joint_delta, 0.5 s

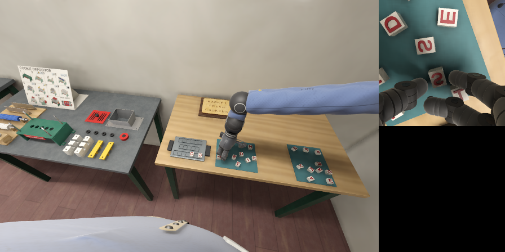R joints 87 21 -112 112 -69 -10 16, 604 -11 39, -2 0 -100, -96 29 2, 12, tips 0 -30 177, 15 18 178, -15 -11 160. Torso joints 869. Base. Camera 130 22 800, 60 22 -77, 34 -94 0

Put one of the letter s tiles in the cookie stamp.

R491499496493506491493501t500500500i500500500m500500500 B500500500
